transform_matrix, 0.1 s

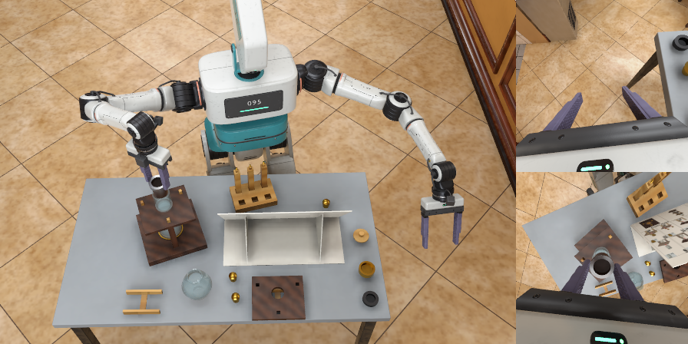R 374 -359 317, 0 1 -100, 65 76 1, 57. L 650 534 71, 50 -4 -86, -7 -100 0, 96. Base. Camera 1440 -228 1655, -61 11 -79, 20 98 -2
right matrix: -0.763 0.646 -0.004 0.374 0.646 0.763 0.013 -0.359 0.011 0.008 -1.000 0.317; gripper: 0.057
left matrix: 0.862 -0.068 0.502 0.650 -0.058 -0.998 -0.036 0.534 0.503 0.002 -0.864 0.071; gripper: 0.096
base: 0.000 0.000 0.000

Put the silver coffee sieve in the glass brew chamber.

right matrix: -0.763 0.647 -0.004 0.374 0.647 0.763 0.013 -0.360 0.011 0.007 -1.000 0.312; gripper: 0.047
left matrix: 0.862 -0.068 0.502 0.650 -0.058 -0.998 -0.036 0.534 0.503 0.001 -0.864 0.071
